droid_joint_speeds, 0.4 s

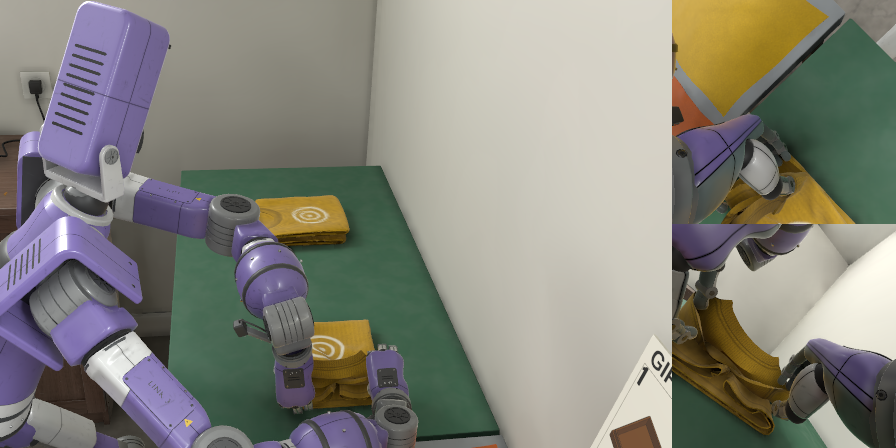R joints 72 44 -41 68 140 -62 -99, 586 -163 43, 28 65 -70, 12 70 70, 24, tips 15 27 124, 21 66 125, 4 67 125, -12 67 122. L joints 113 -20 -93 68 72 -99 -16, 423 -144 48, 26 74 -62, 8 62 78, 24, tips 15 -27 124, 21 -66 126, 4 -67 125, -12 -67 122. Torso joints 338. Base. Camera 148 -1158 985, 28 82 -50, 95 -30 4

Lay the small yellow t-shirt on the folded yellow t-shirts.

[-0.01, 0.06, 0.05, -0.05, 0.03, -0.10, -0.02, 0.73, 0.000, -0.003, 0.000, 0.000, 0.004, 0.000, 0.000, 0.000, 0.000, 0.000, 0.000, 0.000, 0.03, 0.02, 0.05, 0.04, 0.05, 0.17, 0.04, 0.73, -0.002, 0.004, 0.000, 0.000, 0.000, 0.000, 0.000, -0.002, 0.000, 0.000, 0.000, 0.000, -0.003, 0.000, 0.000, 0.000]
